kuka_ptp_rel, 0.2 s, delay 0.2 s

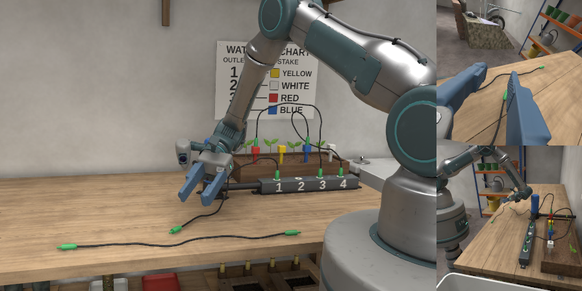R joints -15 58 90 49 83 23, 442 304 93, -67 60 -44, 65 76 5, 43. Torso joints 233. Base. Camera -401 451 405, 94 -25 -22, -25 -97 3

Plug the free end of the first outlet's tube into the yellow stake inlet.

PTP_REL {A1 0.26, A2 2.59, A3 -1.23, A4 2.24, A5 0.41, A6 -0.81}
